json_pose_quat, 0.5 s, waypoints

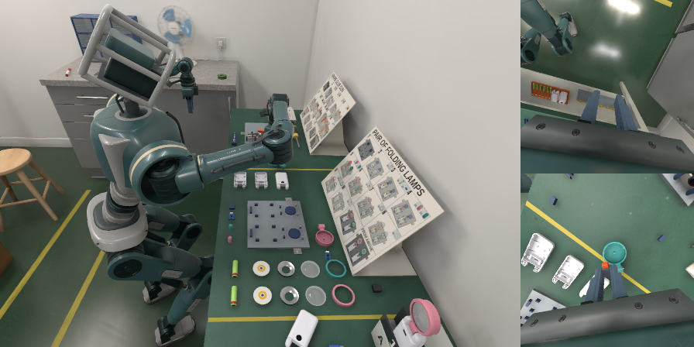R 520 -56 90, -2 0 -100, 93 37 -2, 13. L 331 409 122, 0 0 -100, 43 90 0, 27. Base. Camera -53 -827 695, 44 66 -61, 85 -52 4
{"right": {"position": [0.520, -0.056, 0.090], "rotation": [0.006, -0.559, -0.829, 0.007], "gripper": 0.013}, "left": {"position": [0.331, 0.409, 0.122], "rotation": [0.001, -0.222, -0.975, -0.001], "gripper": 0.027}, "base": [0.000, 0.000, 0.000]}

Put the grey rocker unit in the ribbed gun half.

{"right": {"position": [0.533, 0.001, 0.091], "rotation": [0.001, -0.378, -0.926, 0.001], "gripper": 0.008}, "left": {"position": [0.330, 0.409, 0.122], "rotation": [0.001, -0.222, -0.975, 0.000]}}
